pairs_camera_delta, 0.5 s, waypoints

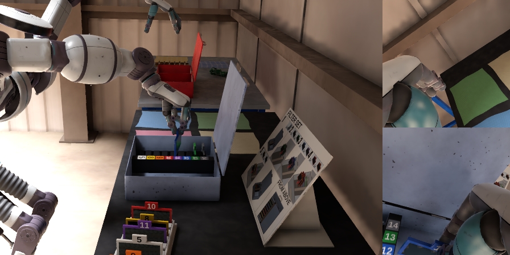R -45 7 1434, 4 94 33, 94 7 -32, 0, tips 22 48 153, 26 68 155, 9 56 78. L -136 -455 2015, -3 94 34, -100 -2 -4, 119, tips 21 13 152, 30 -130 154, 6 -130 154. Base. Camera 1535, 3 -94 -34

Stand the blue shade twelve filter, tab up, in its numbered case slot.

R: position x=+13 y=-22 z=+72 rotation rx=+0.5 ry=-6.0 rz=-2.6 thumb thumb_x=+4 thumb_y=+17 thumb_z=-6 index index_x=+2 index_y=-18 index_z=-7 middle middle_x=+0 middle_y=+0 middle_z=+0 | L: position x=+0 y=+0 z=-1 rotation rx=-0.1 ry=+0.0 rz=+0.0 | base forward=+0 left=-1 turn_left=+0.0
